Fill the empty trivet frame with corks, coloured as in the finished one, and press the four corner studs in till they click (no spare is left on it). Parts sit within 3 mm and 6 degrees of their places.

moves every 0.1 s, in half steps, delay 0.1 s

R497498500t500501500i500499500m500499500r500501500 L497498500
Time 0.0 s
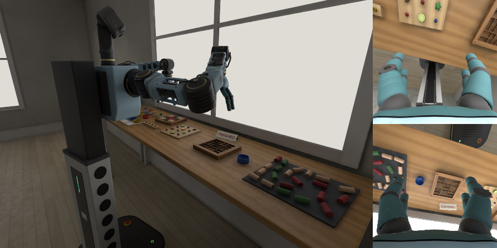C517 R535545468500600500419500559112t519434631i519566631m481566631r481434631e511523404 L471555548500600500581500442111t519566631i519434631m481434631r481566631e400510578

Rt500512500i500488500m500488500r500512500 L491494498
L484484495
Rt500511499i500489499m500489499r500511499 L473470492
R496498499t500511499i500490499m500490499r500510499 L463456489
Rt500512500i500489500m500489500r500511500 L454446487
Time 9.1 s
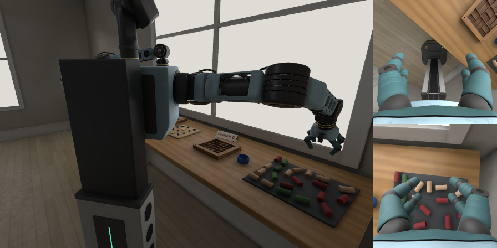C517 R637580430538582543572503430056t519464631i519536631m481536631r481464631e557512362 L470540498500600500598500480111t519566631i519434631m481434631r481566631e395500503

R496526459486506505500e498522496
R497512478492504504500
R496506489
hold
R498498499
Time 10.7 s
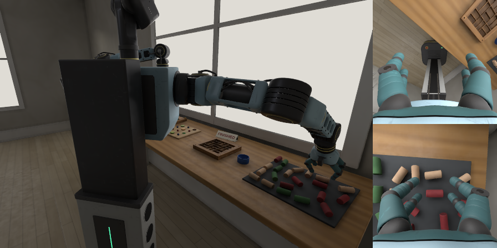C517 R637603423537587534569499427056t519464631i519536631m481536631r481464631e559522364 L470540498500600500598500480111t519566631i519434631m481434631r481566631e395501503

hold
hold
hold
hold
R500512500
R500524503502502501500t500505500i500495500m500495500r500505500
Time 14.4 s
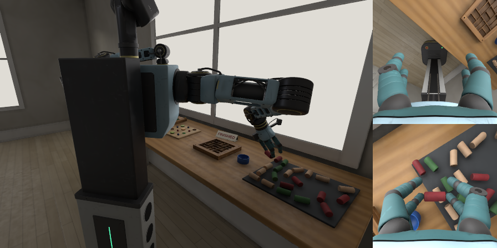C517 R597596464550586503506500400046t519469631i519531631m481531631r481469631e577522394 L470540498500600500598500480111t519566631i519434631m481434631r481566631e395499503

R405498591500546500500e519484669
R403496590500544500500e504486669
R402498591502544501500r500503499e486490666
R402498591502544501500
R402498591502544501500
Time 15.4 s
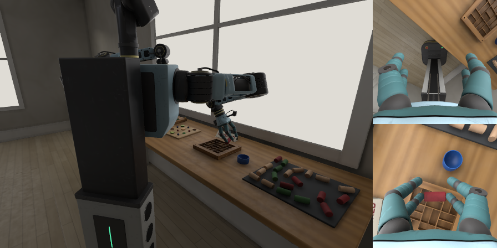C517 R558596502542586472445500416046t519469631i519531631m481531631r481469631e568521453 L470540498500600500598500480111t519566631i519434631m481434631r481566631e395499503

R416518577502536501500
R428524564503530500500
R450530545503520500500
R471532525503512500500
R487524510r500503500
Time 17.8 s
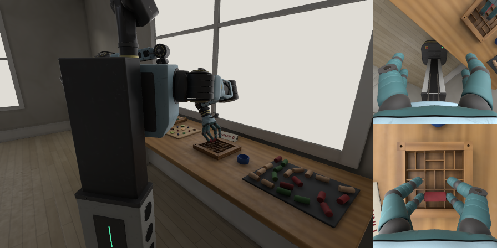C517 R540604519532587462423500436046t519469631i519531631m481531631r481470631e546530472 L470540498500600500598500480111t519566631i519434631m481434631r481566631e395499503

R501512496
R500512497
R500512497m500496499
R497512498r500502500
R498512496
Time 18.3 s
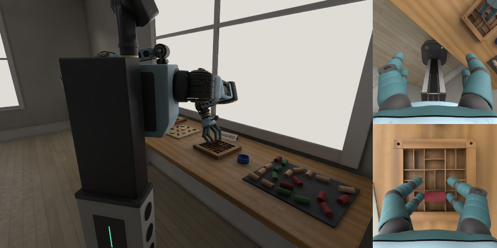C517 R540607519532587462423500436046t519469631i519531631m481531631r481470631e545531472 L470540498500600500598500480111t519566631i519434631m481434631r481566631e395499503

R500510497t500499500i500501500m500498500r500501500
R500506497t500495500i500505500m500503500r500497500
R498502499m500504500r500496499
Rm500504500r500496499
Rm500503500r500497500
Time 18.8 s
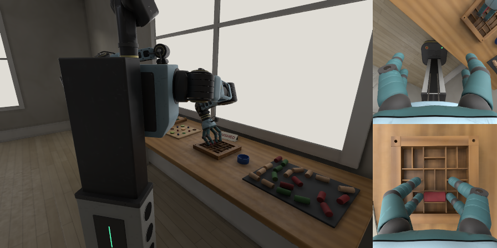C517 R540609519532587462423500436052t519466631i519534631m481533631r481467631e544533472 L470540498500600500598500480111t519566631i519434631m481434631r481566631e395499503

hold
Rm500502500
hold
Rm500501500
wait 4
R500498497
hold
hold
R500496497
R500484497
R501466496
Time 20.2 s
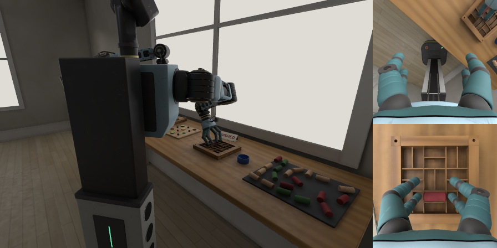C517 R540609519532587462423500436055t519464631i519535631m481536631r481464631e545533472 L470540498500600500598500480111t519566631i519434631m481434631r481566631e395499503

R508448483500498500500
R521440466500494500500
R539444439500490500500
R556456414500486500500e588460434
R568472398498482499500
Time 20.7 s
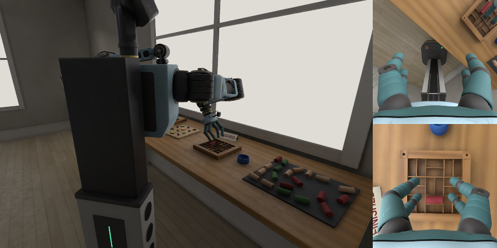C517 R544599513534587464426501432055t519464631i519535631m481536631r481464631e558525464 L470540498500600500598500480111t519566631i519434631m481434631r481566631e395499503

R572484389498480499500
R572492389497480500500
R571496388497480500500
R572498389497480500500
R572498389498480499500
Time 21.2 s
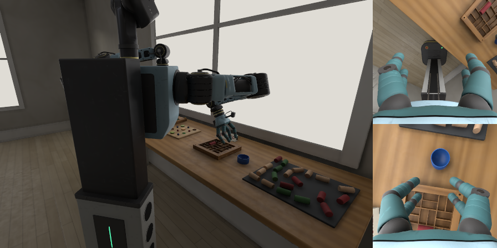C517 R559596492538587469436501423055t519464631i519535631m481536631r481464631e572521446 L470540498500600500598500480111t519566631i519434631m481434631r481566631e395500503

R572500389498480499500
R571500388498480499500
R571500388497480500500
R571498391498480499500
R571498391498482499500
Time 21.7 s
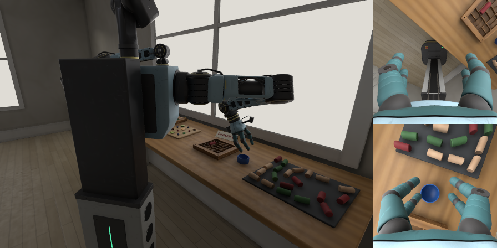C517 R576596466543587476450501413055t519464631i519535631m481536631r481464631e580522410 L470540498500600500598500480111t519566631i519434631m481434631r481566631e395500503

R571500391498482499500
R570504390498480499500
R570510392498480499500
R562520404498482499500
R551528421500486497500
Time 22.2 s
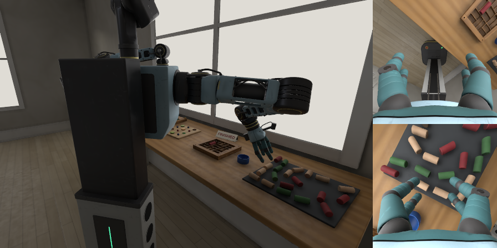C517 R590597445546587482462500407055t519464631i519535631m481536631r481464631e574522384 L470540498500600500598500480111t519566631i519434631m481434631r481566631e395500503

R534534446500490497500
R519534469
R507524485
hold
hold
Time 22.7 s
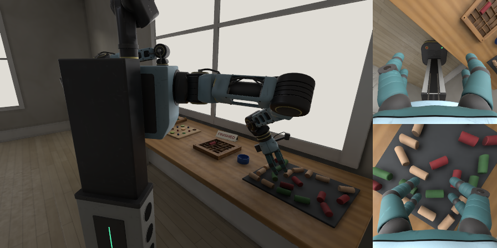C517 R598604434548586484469500405055t519464631i519535631m481536631r481464631e569519375 L470540498500600500598500480111t519566631i519434631m481434631r481566631e395500503

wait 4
R497498500
hold
R497498500
hold
hold
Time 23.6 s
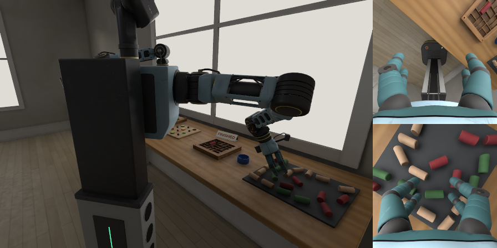C517 R598604434548586484469500405055t519464631i519535631m481536631r481464631e569519375 L470540498500600500598500480111t519566631i519434631m481434631r481566631e395500503

R500512500500498500500
R502522501t500505500i500495500m500495500r500505500
R502530501e508508516
R501526498t500501500i500499500m500499500r500501500
R498520499t500504499i500493499m500493499r500507499
R497512498t500501500i500499500m500499500r500501500
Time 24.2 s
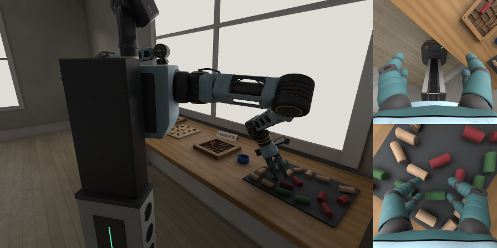C517 R599608434548586485469500405048t519468631i519532631m481532631r481467631e570520378 L470540498500600500598500480111t519566631i519434631m481434631r481566631e395500503

Rt500504499i500495499m500494499r500506499
Rt500499500i500501500m500500501r500501500
R498500499
Ri500502501
Rm500499500
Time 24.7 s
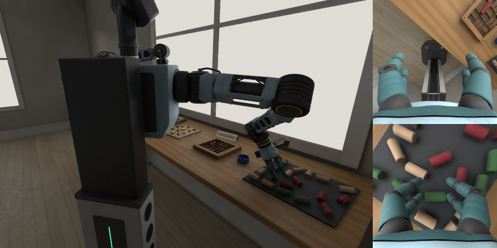C517 R599610434548586485469500405044t519469631i519530630m481532632r481469631e571521379 L470540498500600500598500480111t519566631i519434631m481434631r481566631e395500503

hold
Rm500498499
hold
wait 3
R498482499m500498500
R497466500
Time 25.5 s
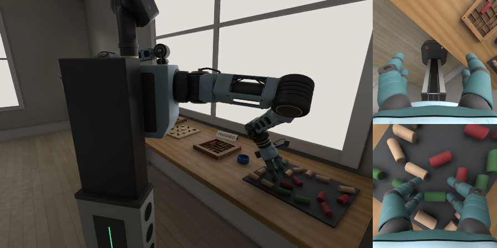C517 R599610434548586485470500405046t519469631i519531631m481531631r481469631e571521379 L470540498500600500598500480111t519566631i519434631m481434631r481566631e395500503

R490448510500502500500
R481438525500506500500
R463438552500514500500
R449448577500520500500
R437466595500524500500r500502501
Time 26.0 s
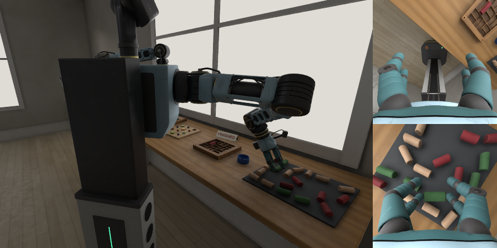C517 R596600438547587483466500406046t519469631i519531631m481531631r481469631e570520378 L470540498500600500598500480111t519566631i519434631m481434631r481566631e395500503

R432480604500526500500m500498500
R430490605500528500500
R428494604500528500500r500503500
R428496604500526500500m500497499r500503499e512492655
R428496604500526500500e496488653
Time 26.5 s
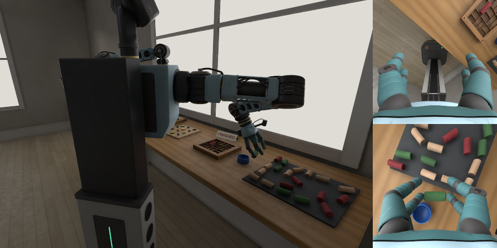C517 R581596462543586473447500415046t519469631i519531631m481531631r481469632e580521412 L470540498500600500598500480111t519566631i519434631m481434631r481566631e395499503

R430498605500526500500
R430498605502526501500
R427504605502526501500
R429508602502526501500r500503499
R435518591502522501500m500498500
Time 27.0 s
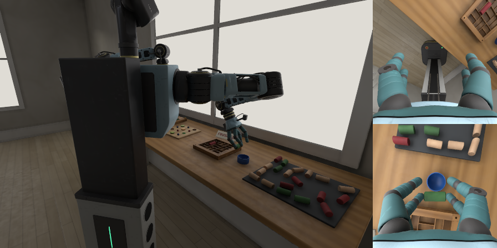C517 R566596485536586465431500427046t519469631i519531631m481531631r481469631e574520442 L470540498500600500598500480111t519566631i519434631m481434631r481566631e395499503

R446524577503518500500
R463530552503512500500
R477530530503508500500m500497500
R490522510
R496512502
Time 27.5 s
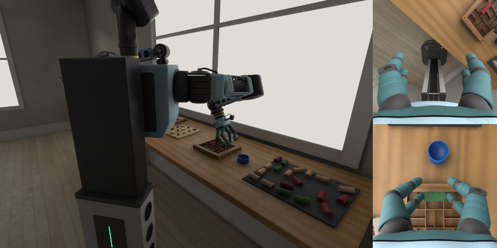C517 R556602499532586461423500436046t519469631i519531631m481531631r481469631e566524455 L470540498500600500598500480111t519566631i519434631m481434631r481566631e395499503

hold
hold
hold
hold
R500502497
R500506497
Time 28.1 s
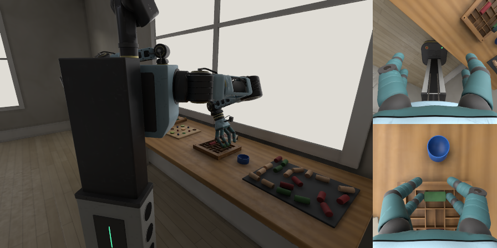C517 R556603499532587462423500436046t519469631i519531631m481531631r481469631e566525455 L470540498500600500598500480111t519566631i519434631m481434631r481566631e395499503

R501512498500498500500
R501512498
R500512497m500496500
R500512497
R497512498
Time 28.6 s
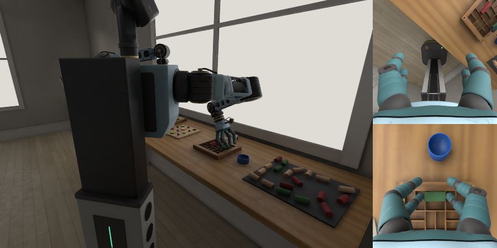C517 R557606499532587462424500435046t519469631i519531631m481531631r481469631e565526455 L470540498500600500598500480111t519566631i519434631m481434631r481566631e395499503

R498512499
R498512499
R498510499
R498506499t500495501i500505500m500503500r500496500
Rm500504500r500495500
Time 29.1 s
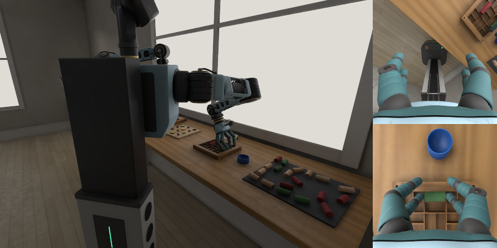C517 R557609499532587462424500435046t519469631i519531631m481531631r481469631e565527456 L470540498500600500598500480111t519566631i519434631m481434631r481566631e395499503

Rt500496500m500504499r500495500
hold
Rm500502500
Ri500501500
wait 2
R498482499
R499466494
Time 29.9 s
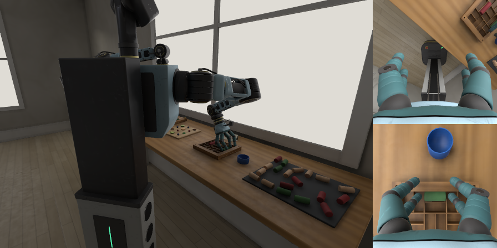C517 R557609499532587462424500435056t519464631i519536631m481536631r481464631e565527456 L470540498500600500598500480111t519566631i519434631m481434631r481566631e395499503

R509446482
R524438463
R544444433500498500500
R561458408500496500500
R573474392
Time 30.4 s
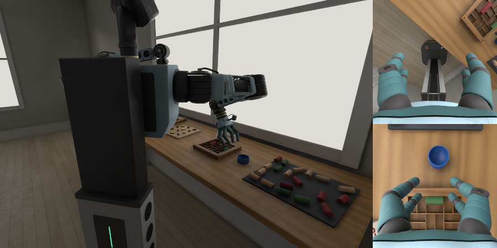C517 R562598492533587463424501435056t519464631i519536631m481536631r481464631e573521444 L470540498500600500598500480111t519566631i519434631m481434631r481566631e395499503

R577486387498496499500
R578494386497496500500
R576498384497496500500
R576498384498496499500
R575498386498496499500
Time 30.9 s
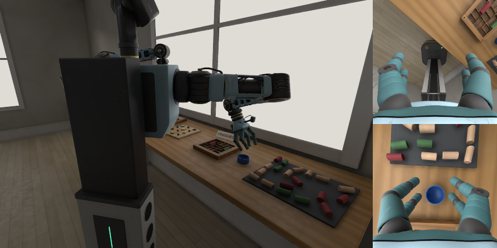C517 R577596470533587464426500432056t519464631i519536631m481536631r481464631e580521421 L470540498500600500598500480111t519566631i519434631m481434631r481566631e395499503

R575498386498496499500
R576500384498496499500
R578500386498496499500e468508377
R578498386498496499500
R577498387498496499500
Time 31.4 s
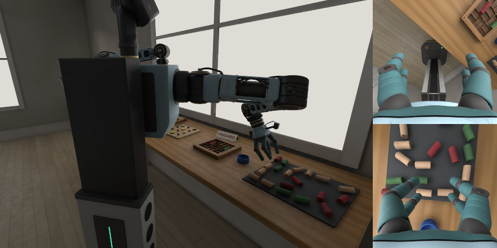C517 R596596443535587465429500430056t519464631i519536631m481536631r481464631e575522388 L470540498500600500598500480111t519566631i519434631m481434631r481566631e395499503

R575498386498494499500
R576498384
R578500386500496497500e452492428
R578504386500496497500e453494436
R575510389500496497500e461498452
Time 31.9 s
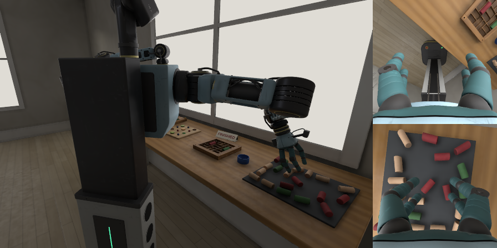C517 R611596421535587466431500428056t519464631i519536631m481536631r481464631e567521373 L470540498500600500598500480111t519566631i519434631m481434631r481566631e395499503

R567520400498496499500
R556528417501496498500
R538534444
R521536466
R508524486
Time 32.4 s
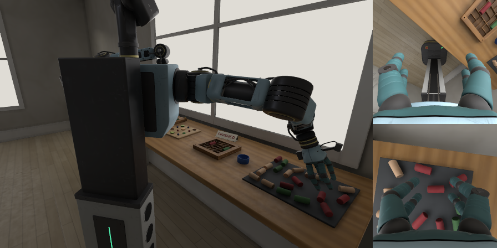C517 R625601401537587467433500426056t519464631i519536631m481536631r481464631e561520366 L470540498500600500598500480111t519566631i519434631m481434631r481566631e395499503

hold
R498502499
hold
hold
R498510499498498499500
R498522499t500505500i500495500m500495500r500505500
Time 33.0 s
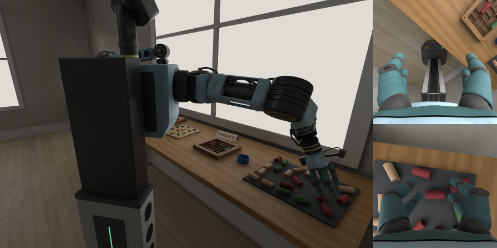C517 R626604399537587467433501426056t519464631i519536631m481536631r481464631e561520366 L470540498500600500598500480111t519566631i519434631m481434631r481566631e395499503

R498528499e508512509
R498526499t500501500i500498500m500498500r500502500
R498518499t500504499i500493499m500493499r500507499
R498510499t500501500i500499500m500499500r500501500
Rt500504500i500495499m500494499r500505500
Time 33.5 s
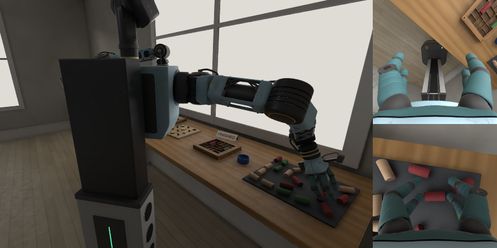C517 R626609399538586467434500425048t519468631i519531631m481532631r481468631e563522368 L470540498500600500598500480111t519566631i519434631m481434631r481566631e395500503

R496502499t500500501i500501500m500499500r500500501
Rm500499500
hold
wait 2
Rr500502499
hold
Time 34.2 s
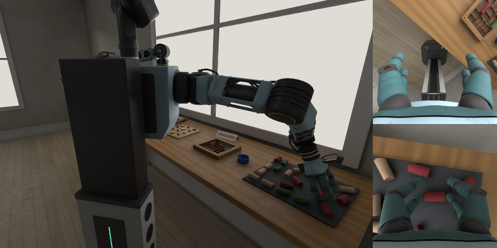C517 R626610399538586467434500425045t519469631i519530631m481531631r481468632e563522368 L470540498500600500598500480111t519566631i519434631m481434631r481566631e395500503

Rr500502499
hold
Rr500502500
R498496499
R498482499
R496464502
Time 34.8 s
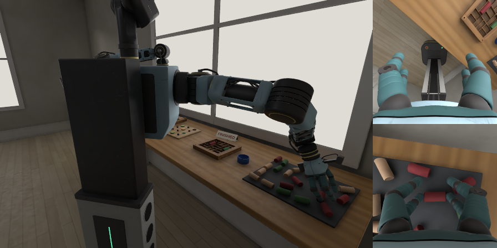C517 R626610399538586467434500425045t519469631i519530631m481531631r481469631e563522368 L470540498500600500598500480111t519566631i519434631m481434631r481566631e395500503

R487444513r500503500
R475434529
R456440557500502500500e502498504
R439452582500504500500e515502517
R429470599500506500500e530508536
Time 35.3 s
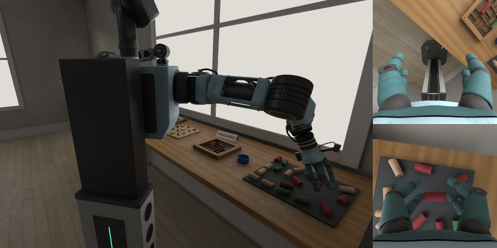C517 R621599405538586467433500425045t519469631i519530631m481532631r481469631e562520367 L470540498500600500598500480111t519566631i519434631m481434631r481566631e395499503

R423484607e539508548
R422492609499504502500m500498499e547512564
R420496607500504500500e548510572
R420498607500506500500m500497499r500502499e549510583
R420498607502506501500m500497500
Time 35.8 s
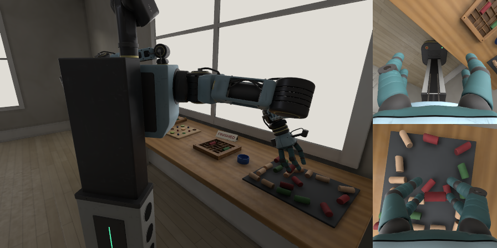C517 R607596426537586465431500427045t519469631i519530631m481532631r481469631e569521376 L470540498500600500598500480111t519566631i519434631m481434631r481566631e395499503

R420498607
R420498607500504503500
R420500607502504501500r500502500
R420498607502506501500m500497500
R420498607
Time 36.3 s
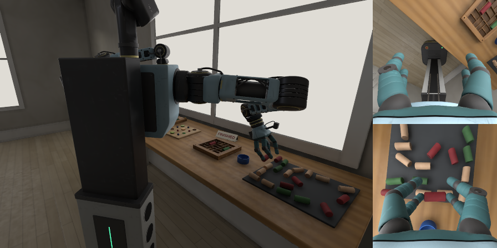C517 R591596450535586464429500430045t519469631i519530631m481531631r481469631e578521398 L470540498500600500598500480111t519566631i519434631m481434631r481566631e395499503

R418498606500504500500
R418500606500504500500
R420498607502504501500
R420498607502506501500e469494630
R420500607
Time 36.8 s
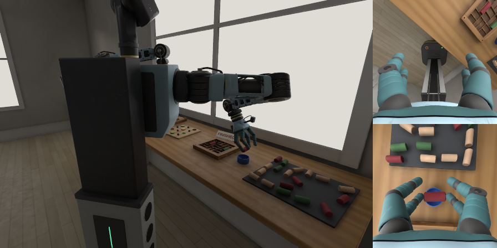C517 R572596476534586462426500433045t519469631i519530631m481531631r481469631e577520432 L470540498500600500598500480111t519566631i519434631m481434631r481566631e395499503

R420502607502504501500
R422508602502504501500r500503500
R431516590
R443526575
R461532551503502500500
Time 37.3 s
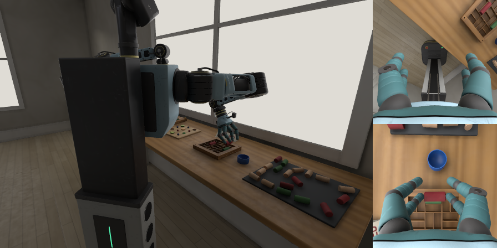C517 R558597496533586461424499435045t519469631i519530631m481531631r481469631e568521452 L470540498500600500598500480111t519566631i519434631m481434631r481566631e395499503

R475532529
R490522513
Rm500497499
Rr500503500
hold
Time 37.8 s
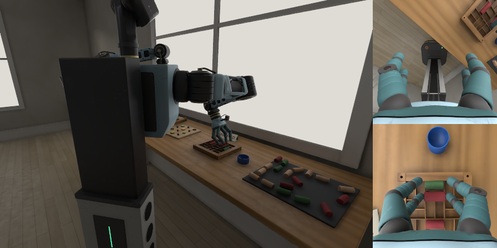C517 R552603504532586461423500436045t519469631i519530631m481531631r481469631e561525460 L470540498500600500598500480111t519566631i519434631m481434631r481566631e395499503

hold
R497508498
R498518496502498501500
R498526496
R500526497r500504499
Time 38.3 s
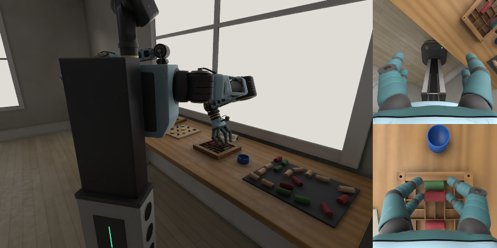C517 R552604504532587462423500436045t519469631i519530631m481531631r481469631e561525460 L470540498500600500598500480111t519566631i519434631m481434631r481566631e395499503

R498522499500500500500m500497500
R498514499t500495499i500506500m500503500r500498499
Rt500495500m500504501r500497500
Rm500505500r500497500
Rt500498500r500498500
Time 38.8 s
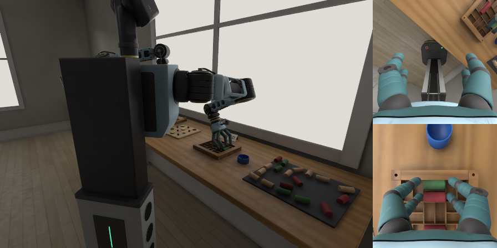C517 R552609504532587462424500435052t519466631i519534631m481532631r481467631e561528460 L470540498500600500598500480111t519566631i519434631m481434631r481566631e395499503

Rr500498500
hold
hold
hold
R498498499
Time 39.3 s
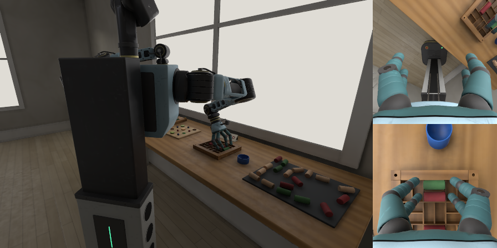C517 R552609504532587462424500435056t519464631i519536631m481536631r481465631e561528460 L470540498500600500598500480111t519566631i519434631m481434631r481566631e395499503

R498496499
R498484499
R501466496
R514448488
R531438479500498500500
R562444462500496500500
